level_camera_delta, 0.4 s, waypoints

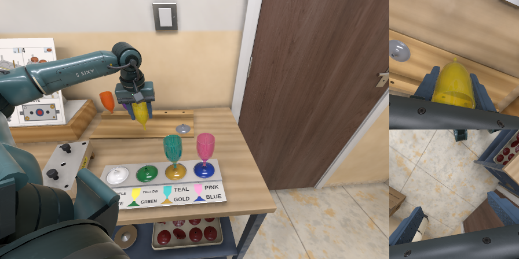R 401 118 61, 0 100 0, -82 0 57, 110. L -187 330 506, -3 99 15, -98 -1 -18, 49. Base. Head 35 38. Camera 451, 0 61 79, 100 0 0

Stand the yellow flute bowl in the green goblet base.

R500500500 L532504385499512500498
